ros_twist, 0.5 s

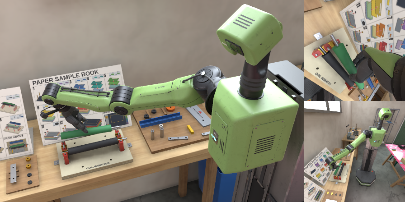R 464 -497 126, -55 50 -67, -1 -81 -59, 23, tips 15 28 124, 24 66 126, 6 66 126, -10 43 56. Base. Camera 537 622 1052, -26 -77 -58, -95 32 -1

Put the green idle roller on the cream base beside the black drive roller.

twist: {linear: {x: -0.029, y: 0.001, z: -0.057}, angular: {x: 0.03, y: 0.07, z: 0.08}}
gripper: {position: 0.008}
thumb: {thumb_x: 0.000, thumb_y: 0.000, thumb_z: 0.000}
index: {index_x: 0.000, index_y: 0.000, index_z: 0.000}
middle: {middle_x: 0.000, middle_y: 0.000, middle_z: 0.000}
ring: {ring_x: 0.000, ring_y: 0.000, ring_z: 0.000}
cmd_vel: {linear: {x: 0.000, y: 0.000}, angular: {z: 0.000}}
